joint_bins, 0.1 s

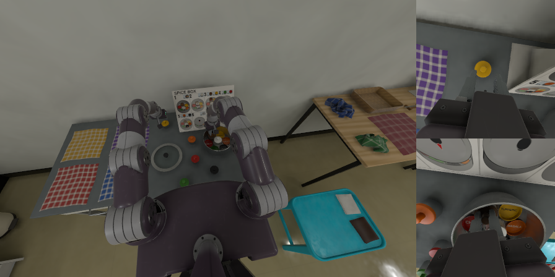R joints -6 66 19 59 0 36 -10, 556 -134 858, 1 0 -100, 28 -96 0, 18. L joints 1 75 -2 62 7 19 -11, 694 193 923, 44 -3 -90, -6 -100 0, 40. Torso joints 813. Base. Head -10 58. Camera 13 -12 1674, 52 -9 -85, -17 -99 0

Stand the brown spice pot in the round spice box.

128 128 128 128 128 128 128 92 128 128 128 128 128 128 128 108 128 128 128 128 128 128
